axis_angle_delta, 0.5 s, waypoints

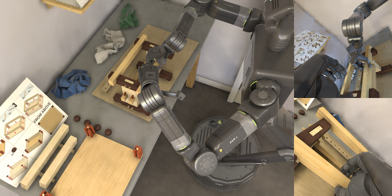R 497 36 240, -7 -4 -100, 98 -17 -6, 20, tips 15 30 124, 21 65 125, 5 65 125, -13 64 121, -29 61 109. L 469 231 392, 23 -38 -90, -18 89 -42, 41, tips 15 -19 125, 21 -74 126, 5 -75 126, -13 -75 121, -27 -77 110. Base. Camera 296 849 1223, 17 -53 -83, -97 -25 -3

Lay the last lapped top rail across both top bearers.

right position: -0.1 0.0 -0.4; rotation: 0.53 -0.85 -0.04 1.2; gripper: 0.5; thumb: -0.1 1.8 -0.6; index: -0.1 -1.1 -0.3; middle: 0.0 -0.4 -0.1; ring: 0.0 -0.1 0.0; little: 0.0 -0.1 0.0
left position: 0.0 0.0 0.0; rotation: -0.03 -0.99 0.12 0.4; gripper: 4.1; thumb: 0.0 0.0 0.0; index: 0.0 -0.1 0.0; middle: 0.0 0.0 0.0; little: 0.0 0.1 0.0
base: 0.0 0.0 0.0
